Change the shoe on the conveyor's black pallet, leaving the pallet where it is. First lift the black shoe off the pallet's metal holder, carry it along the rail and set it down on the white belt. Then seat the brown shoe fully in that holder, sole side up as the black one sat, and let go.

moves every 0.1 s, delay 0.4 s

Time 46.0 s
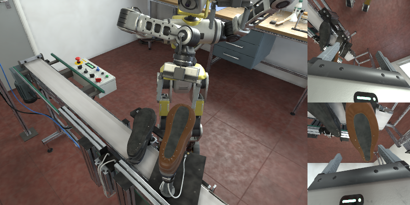C540 R518612382486590458594500467110e476568456 L569572448500600500600500502110e627549477

hold
hold
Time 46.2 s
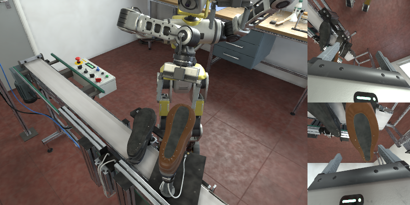C540 R518612382486590458594500467110e476568456 L569572448500600500600500502110e627549477

hold
hold
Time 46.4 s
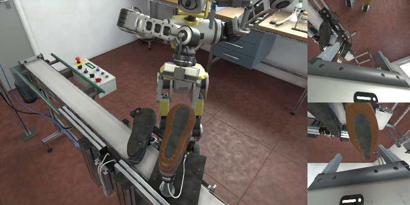C540 R518612382486590458594500467110e476568456 L569572448500600500600500502110e627549477

hold
hold
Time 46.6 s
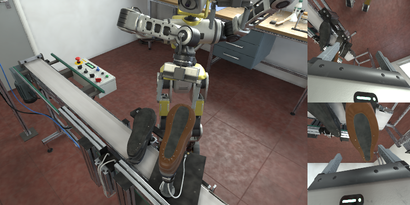C540 R518612382486590458594500467110e476568456 L569572448500600500600500502110e627549477

done
